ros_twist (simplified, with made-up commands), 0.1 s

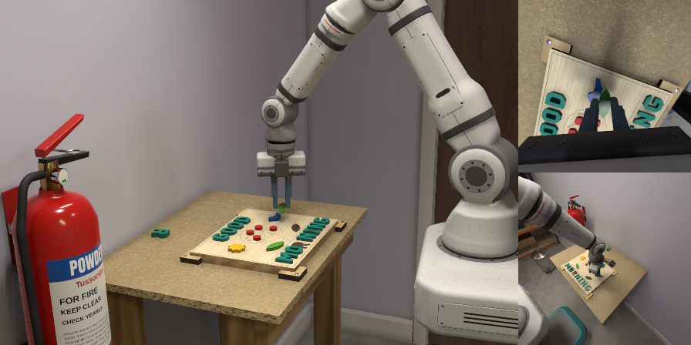R 507 -125 65, 0 -1 -100, -94 -33 0, 18. Base. Camera 92 1282 579, 30 -91 -29, -95 -31 -3

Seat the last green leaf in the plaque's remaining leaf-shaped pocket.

twist: {linear: {x: -0.136, y: 0.120, z: -0.034}, angular: {x: -0.03, y: 0.04, z: 0.41}}
gripper: {position: 0.000}
cmd_vel: {linear: {x: 0.000, y: 0.000}, angular: {z: 0.00}}
